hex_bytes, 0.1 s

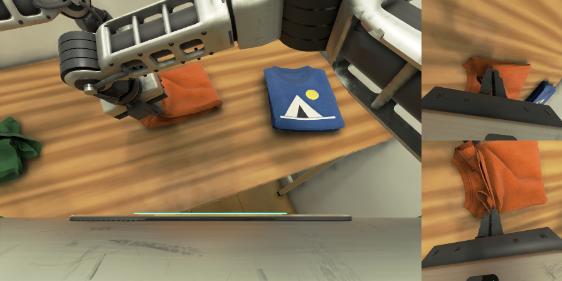R -131 379 276, 16 93 32, 91 -26 31, 3. L -181 381 410, 36 92 14, 87 -38 30, 4. Base. Head 0 63. Camera 1242, 0 89 45, 100 0 0

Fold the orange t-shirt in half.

7F47C2844800800800FF98087B584A80A7EB7F5FFF800800800800800
